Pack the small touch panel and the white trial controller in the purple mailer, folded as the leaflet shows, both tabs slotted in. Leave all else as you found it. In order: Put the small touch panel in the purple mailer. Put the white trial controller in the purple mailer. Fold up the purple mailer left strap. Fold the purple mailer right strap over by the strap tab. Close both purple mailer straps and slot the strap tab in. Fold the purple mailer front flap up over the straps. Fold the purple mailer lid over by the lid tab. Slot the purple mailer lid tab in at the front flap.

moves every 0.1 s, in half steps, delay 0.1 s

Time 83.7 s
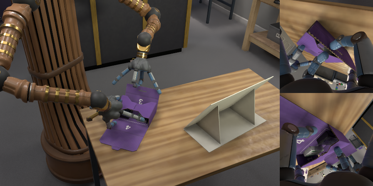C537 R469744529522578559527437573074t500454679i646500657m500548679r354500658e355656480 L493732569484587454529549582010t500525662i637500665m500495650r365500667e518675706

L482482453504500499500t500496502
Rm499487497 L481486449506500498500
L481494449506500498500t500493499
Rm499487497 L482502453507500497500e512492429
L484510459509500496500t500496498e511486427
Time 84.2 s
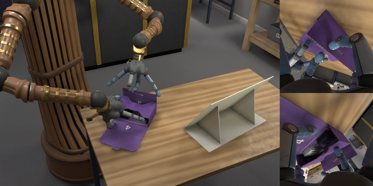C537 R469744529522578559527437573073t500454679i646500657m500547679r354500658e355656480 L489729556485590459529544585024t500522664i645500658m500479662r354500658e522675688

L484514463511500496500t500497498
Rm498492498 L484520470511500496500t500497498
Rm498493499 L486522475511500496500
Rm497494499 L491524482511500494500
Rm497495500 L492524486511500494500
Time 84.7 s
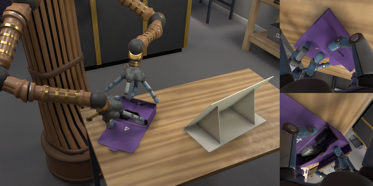C537 R469744528522577559527437573068t500454679i646500657m501542677r354500658e355656480 L486733548489595469531533589022t500520662i646500658m500479662r354500657e524671670

L495522491509500496500
R500508504m498496500 L497516499506500498500t500501501
L503506514496500501500t500502502
R500500506t500504495m499499500 L508494527487500505500t500504503
R505474507493500505500t500505493m499501500 L513486540479500508500t500505504
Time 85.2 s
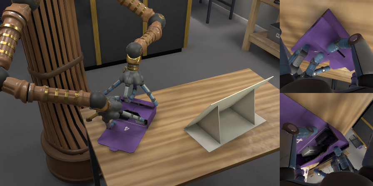C537 R468744528522577560527437573070t500454679i646500657m500544678r354500658e354656480 L486736548490596473532529590019t500517659i646500658m500478662r354500657e524671665

R509450496492508507500t500505493m500502500 L516484547473500508500t500506505
R513448467489528515500t500504494 L518484553469500509500t500506505e478526622
R514462446487548522500t500504496m500499500 L516484554468500512500t500505504e475516627
R515476437487554522500t500508497i497500503m500487495r502500502 L516490554466500513500e471508626
R514486435487554522500t500501499i501500500m500497496r500500499 L518494553466500513500e459508624
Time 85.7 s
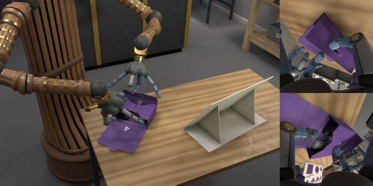C537 R472734520524585547552448567062t500462669i646500657m500544678r354500658e355645475 L490732559482584449528554579026t500524665i646500658m500478662r354500657e520676694

R514490435488556524500t500500498m500498494 L524496553464500513500
R516490434486560525500i501500499m500502495r499500499e533448485 L531498554464500513500t500499499
R512496436486560525500m500499494e540450487 L541504557470500511500t500498498
R508504435486560526500t500503501i499500500m500494498r497500497 L547510557478500508500t500497498
R499516436485560527500t500511495i497500502m500482492r501500500 L542524544485500506500
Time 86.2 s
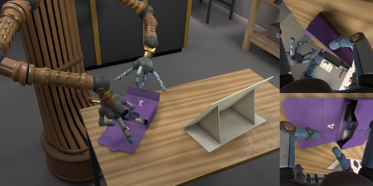C537 R475733500522595523590471532055t500464667i644500659m500538669r357500660e361631471 L498731573474563427521577560026t500523664i646500658m500478662r354500657e508677725

R491524437484560525500t500501501i502500498m500497499r497500497 L531534527493500503500
R485532437484560525500t500503499i502500498m500492495r499500499e548492501 L519542510
R481538443486558525500t500495501i505500496m500505497r495500496e553498504 L510544503
R482536453489550521500t500495501i505500496m500507501r495500496e547506506 L503528501
R487526464491538516500t500495501
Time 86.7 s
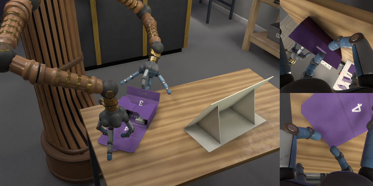C537 R472742483505600503598496479042t500467666i641500662m500529663r359500662e372627471 L505741577473559424519581556024t500522663i646500658m500478662r354500657e503678731

R491512482493520509500t500498500i504500496r496500496
Ri503500497
R498498501498500501500i503500497r497500497
Ri505500496r495500496
R497502499m500500499
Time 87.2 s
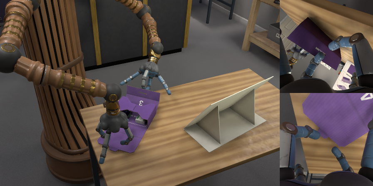C537 R470744479499600499594500466052t500464666i643500661m500536667r358500661e377628471 L505741577473559424520581556024t500522663i646500658m500478662r354500657e503678731

R492520495500502500500i503500497r496500497
R486538490502504499500r499500499
R486542492502504499500
R490538495499504498500r501500501e502524506
R494534496r499500499e508518505
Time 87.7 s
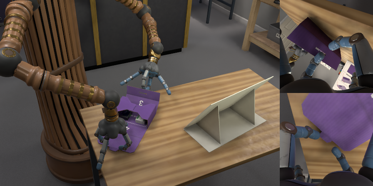C537 R468752477499600500593501464052t500464666i646500657m500536666r355500658e376633472 L505741577473559424520581556024t500522663i646500658m500478662r354500657e503678731

R498530501500500500500t500502498m500497497r499500499 L500500500
R499516503t500508497m500492497 L499502492500504500500
Rt500511498m500488498 L498502484498506501500
Rt500509499m500489499 L495502476
Rt500493502m500494499 L494500472
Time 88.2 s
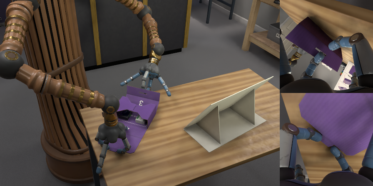C537 R467757477499600500593501463035t500473663i646500657m500528664r356500659e376636473 L505742574471559424521581555024t500522663i646500658m500478662r354500657e504679729

Rt500493501m500498498 L489496470
Rt500497499i497500503m500495496r500500499 L488492468
Ri493500506m500495496r503500503 L485484465
Rt500503498i493500506m500492496r506500505 L483480461
Rt500505497i492500506m500492497r506500505 L483482460m500500501
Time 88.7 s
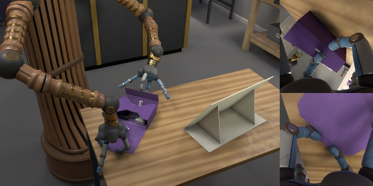C537 R468757477499600500593501463037t500468664i643500661m500524662r359500662e376636473 L502739566471558424521581555024t500522663i646500658m500478662r354500657e507681722

Rt500506496i492500506m500491496r507500505 L483486460m500500501e519502461
Ri492500506r507500505 L482496458504500499500e519502454
Ri492500506r506500504 L482504458505500496500m500499501e514508448
Ri492500506m501491495r507500505 L486514469509500496500
Ri492500506r507500505 L491520482513500495500m499498502
